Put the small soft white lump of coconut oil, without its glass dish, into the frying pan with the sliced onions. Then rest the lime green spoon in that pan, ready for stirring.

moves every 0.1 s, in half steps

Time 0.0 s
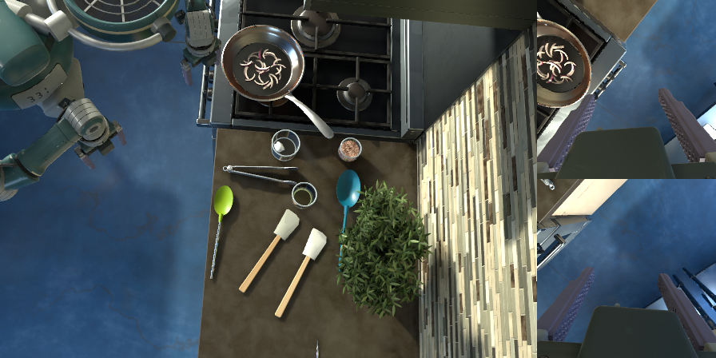C574 R430835355500600500425500434080e385789326 L485848415500600500425500434080e469795468

L500500500500500500460
L511500494498498498460
L531502488497492495460
L558504475496486491500
L583504466493480484465
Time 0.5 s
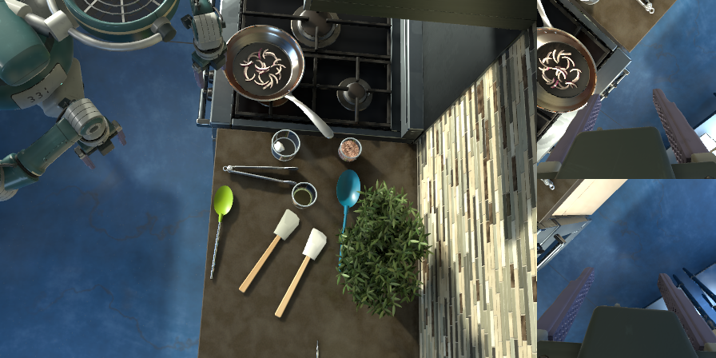C574 R430835355500600500425500434080e385789326 L493848412504600498430501429060e470799465

L599504457491476482500
L607504457490474480500
L609504455490474480500
L611504455490474480500
L609504455488476479500
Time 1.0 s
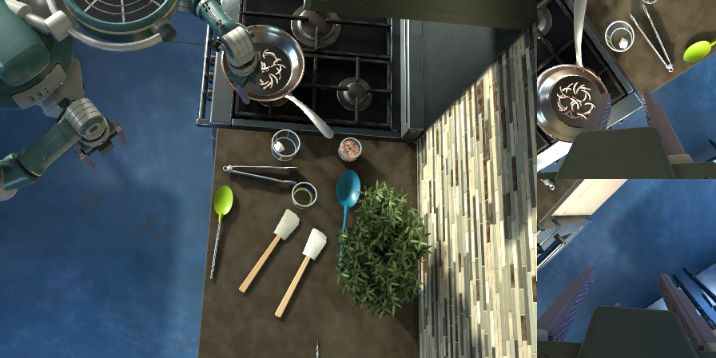C574 R430835355500600500425500434080e385789326 L519849401520598492448504415039e474808449

L609504455486476479500
L607504457486476481500
L600502459488476481500
L582500468489482483500
L558500477492486488500
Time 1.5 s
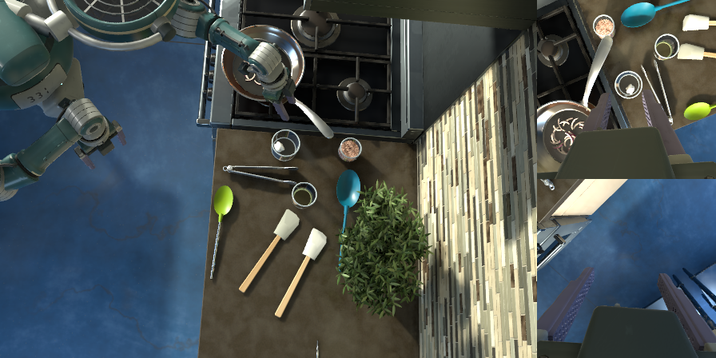C574 R430835355500600500425500434080e385789326 L543850391534593487464500407039e476805430

L533500488
L515500495499496496500
hold
hold
hold
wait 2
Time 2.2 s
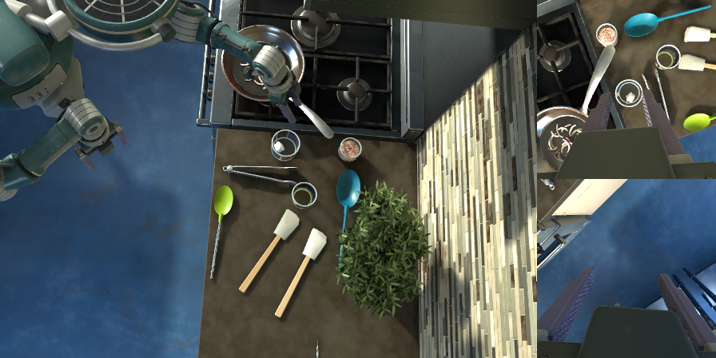C574 R430835355500600500425500434080e385789326 L545850390536592487467500406039e476803426

R500506500e500506500 L500506500e501506504
R500516500e500516500 L500516500e500516502
R500528500e500528500 L500526500e500528502
R500538500e500538500 L500536500e498538500
R500546500e500546500 L500546502e500546502
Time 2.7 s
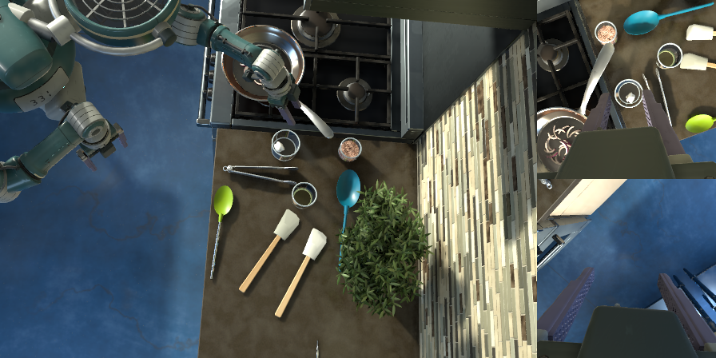C574 R430840355500600500425500434080e385794326 L546855390537592487467500406039e476808426

R500554500e500552500 L500556500e500552502
R500560500e498556498 L500562500e500554502
R500554500e498552500 L500554500e500552502
R500550500e500548500 L500550500e500550502
R500546500e500548500 L500546500e500550500
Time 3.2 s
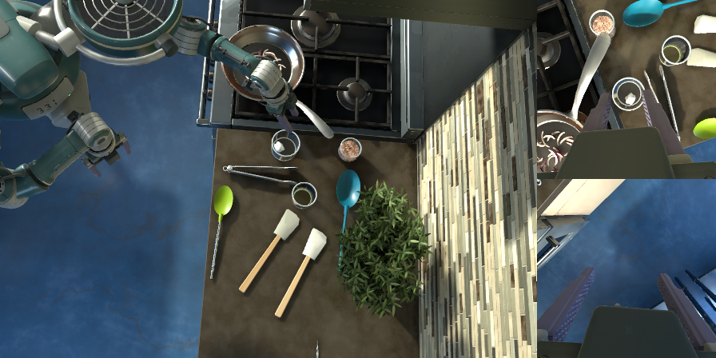C574 R431854355500600500425500434080e385807326 L546869390537592487467500406039e476821427

R500546500e500548500 L500548500e500548500
R500550500e500548500 L500550498e500550500
R500552500e500550500 L500550500e500550502
R500548500e500548500 L500548500e500550502
R500544500e500548500 L500546500e500548502
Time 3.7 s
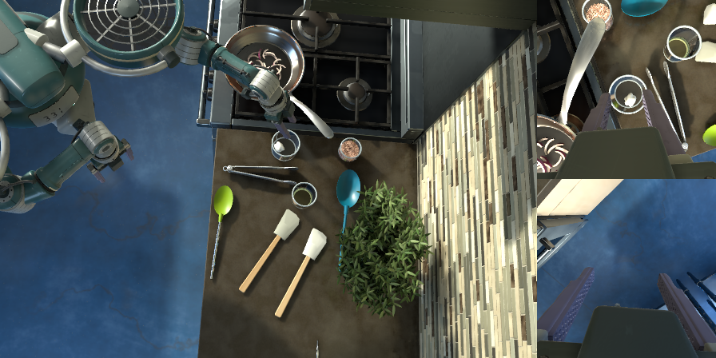C574 R430866355500600500425500434080e385819326 L545882390537592487467500406039e476834426

R500548500e500548500 L500548500e500550500
R500550500e500550500 L500550500e500550500
R500550500e500550500 L500550500e500550500
R500548500e500548500 L500548500e500550502
R500548500e500548500 L500546500e500550502
